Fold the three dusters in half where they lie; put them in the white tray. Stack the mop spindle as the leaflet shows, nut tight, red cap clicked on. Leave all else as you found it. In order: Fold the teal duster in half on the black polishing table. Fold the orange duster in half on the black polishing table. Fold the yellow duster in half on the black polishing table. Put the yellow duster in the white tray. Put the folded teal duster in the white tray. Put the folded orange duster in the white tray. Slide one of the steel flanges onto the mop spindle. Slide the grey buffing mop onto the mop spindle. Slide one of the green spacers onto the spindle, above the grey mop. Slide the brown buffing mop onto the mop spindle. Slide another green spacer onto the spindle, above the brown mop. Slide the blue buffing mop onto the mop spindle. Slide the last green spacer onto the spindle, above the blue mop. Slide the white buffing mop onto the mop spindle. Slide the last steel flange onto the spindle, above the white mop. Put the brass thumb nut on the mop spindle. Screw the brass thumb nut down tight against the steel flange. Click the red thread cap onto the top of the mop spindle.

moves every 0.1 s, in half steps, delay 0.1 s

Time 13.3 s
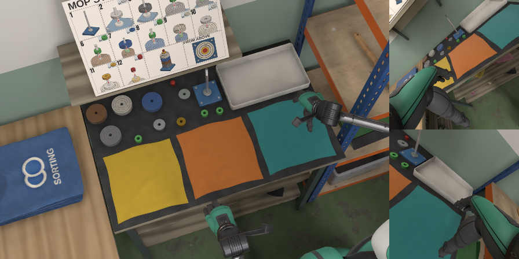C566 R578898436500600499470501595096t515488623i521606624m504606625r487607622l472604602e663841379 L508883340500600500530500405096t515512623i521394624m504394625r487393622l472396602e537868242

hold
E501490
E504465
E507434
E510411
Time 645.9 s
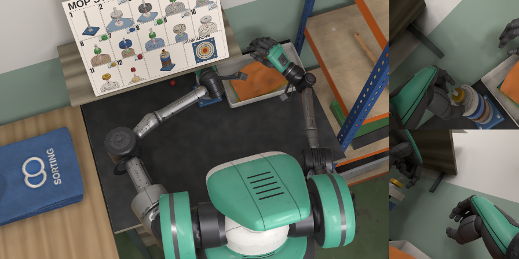C566 R538896499422534553477406525020t515529624i521564625m504565625r488564622l472567609e582889389 L495886474492597524520525405034t515487625i515420625m506456574r490460566l479461559e435846388

L501500498501492498500
L501500498501494498500
L500500500501492498500
L498500499501492498500
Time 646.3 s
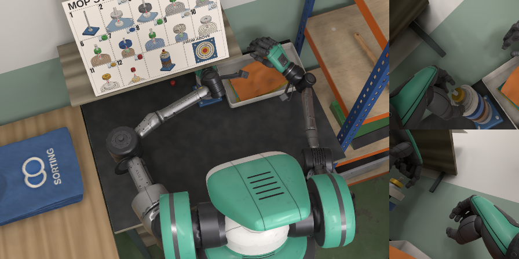C566 R538896499422534553477406525020t515529624i521564625m504565625r488564622l472567609e582889389 L496886474492597524526525407034t515487625i515420625m506456574r490460566l479461559e436846388

L500500500501492498500
L500498500501492498500
L501500498501492498500
L501500498501494498500
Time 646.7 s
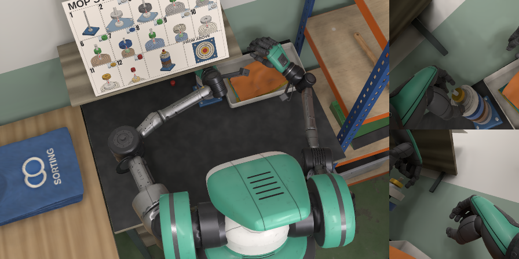C566 R538896499422534553477406525020t515529624i521564625m504565625r488564622l472567609e582889389 L496886474492597524532525409034t515487625i515420625m506456574r490460566l479461559e437847389

L500500500500496500500
hold
L500498500
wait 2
L500500500498504506500
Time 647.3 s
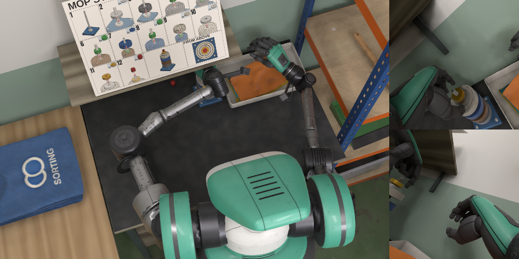C566 R538896499422534553477406525020t515529624i521564625m504565625r488564622l472567609e582889389 L496886474492597524533525409034t515487625i515420625m506456574r490460566l479461559e438847389

L499500502497508510500
L501500502496510514500
L501502502496510515500
L501502502495512517500
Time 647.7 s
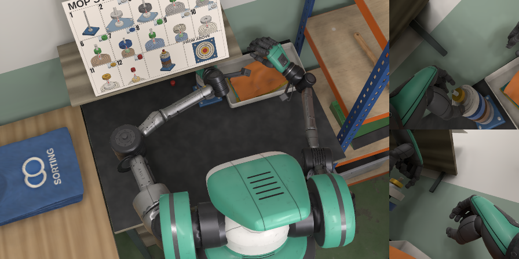C566 R538896499422534553476406525020t515529624i521564625m504565625r488564622l472567609e582889389 L495886474485596522526525407034t515487625i515420625m506456574r490460566l479461559e439846390

L502500501495512519500
L502500501492512521500
L504502501492512523500
L506502502490512522500e520482510
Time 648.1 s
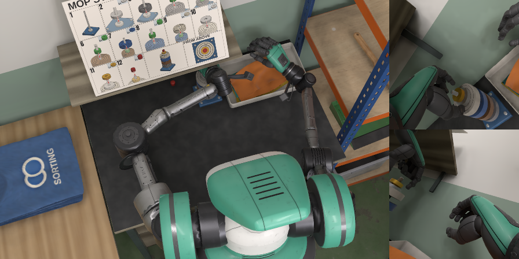C566 R538896499422534553476406525020t515529624i521564625m504565625r488564622l472567609e582889389 L495886475473594519515524404034t515487625i515420625m506456574r490460566l479461559e442844391

L504502499489510524500
L504500499489510526500
L504504499489510526500
L506502502489512524500
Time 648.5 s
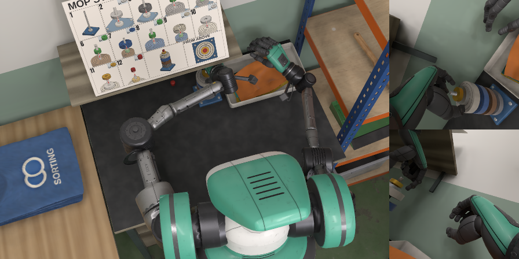C566 R538896499422534553477406525020t515529624i521564625m504565625r488564622l472567609e582888389 L495886474457589514503517402034t515487625i515420625m506456574r490460566l479461559e447841394

L504504501489512524500
L504502499491512525500
L504502499494512523500
L504502499494512521500
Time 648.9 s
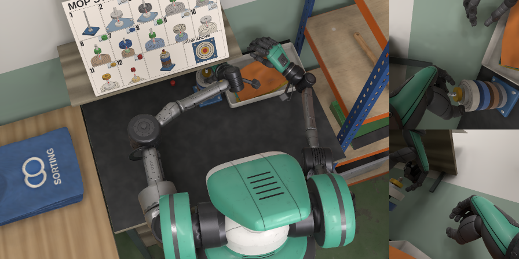C566 R538896499422534553477406525020t515529624i521564625m504565625r488564622l472567609e582888389 L496887475443581513492510401034t515487625i515420625m506456574r490460566l479461559e452840395

L504504499494510521500
L502504499495510519500
L502504499495510517500
L501504498496510515500
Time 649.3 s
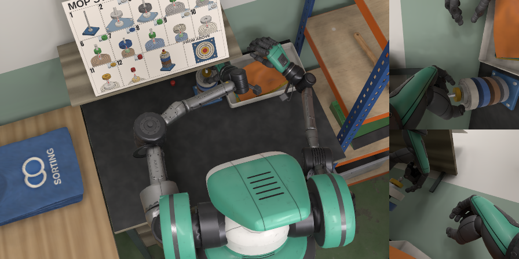C566 R538896499422534553477406525020t515529624i521564625m504565625r488564622l472567609e582888389 L496887475432572514483504401034t515487625i515420625m506456574r490460566l479461559e455839396

L501502498496508514500
hold
hold
Lt500497500i500503500
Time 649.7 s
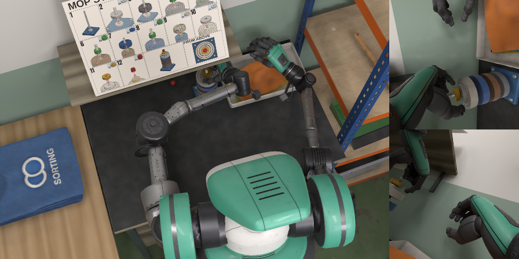C566 R538896499422534553477406525020t515529624i521564625m504565625r488564622l472567609e582888389 L496888475427567516479500402034t515487625i515420625m506456574r490460566l479461559e456839396

Lt500495500i500505500
Lt500495500
Lt500496500i500504500
Lt500496500i500504500
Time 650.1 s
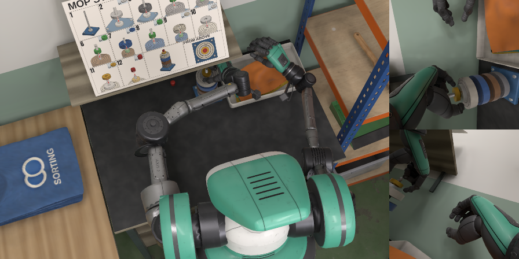C566 R538896499422534553477406525020t515529624i521564625m504565625r488564622l472567609e582888389 L496888474428567516479500402026t515482625i515425625m506456574r490460566l479461559e456839396

Lt500496500i500504500
Lt500496500i500504500
Lt500495500i500504500
Lt500495500i500504500
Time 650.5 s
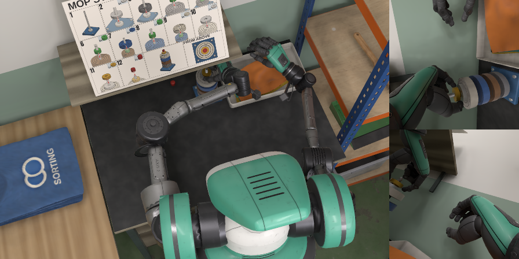C566 R538896499422534553477406525020t515529624i521564625m504565625r488564622l472567609e582888389 L496888474428567516479500402019t515477625i515430625m506456574r490460566l479461559e456839396

Lt500495500i500504500
Lt500499500i499500500
Lt500487497i501512497m500500499r500500499l500500499
Lt502475492i503524492m500500497r500500497l500500497
Lt503466486i505532487m500500497
Lm500500497r500500497l501500498
Lt504466487i505532487m500500497r500500497l501499498
